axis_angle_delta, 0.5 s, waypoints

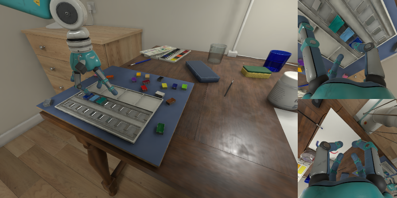R 336 -271 209, 0 1 -100, 0 100 1, 34, tips 0 -24 123, 24 0 123, 0 24 123, -24 0 123. L 384 385 35, -1 -1 -100, -100 -4 1, 33, tips 0 23 123, 94 0 110, 0 -23 123, -96 0 109. Base. Head 29 37. Camera 153 42 265, 70 39 -60, 48 -87 0

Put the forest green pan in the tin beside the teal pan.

right position: 0.0 0.0 0.0; rotation: -0.79 0.62 -0.02 0.6; thumb: 0.0 0.0 0.0; index: 0.0 0.0 0.0; middle: 0.0 0.0 0.0; ring: 0.0 0.0 0.0
left position: -0.6 -4.4 2.5; rotation: -0.12 -0.27 0.95 0.9; gripper: 3.4; thumb: 0.0 0.1 0.0; index: 0.2 0.0 -0.2; middle: 0.0 0.0 0.0; ring: 0.0 0.0 0.0
base: 0.0 0.0 0.1
head: 0.2 -0.1
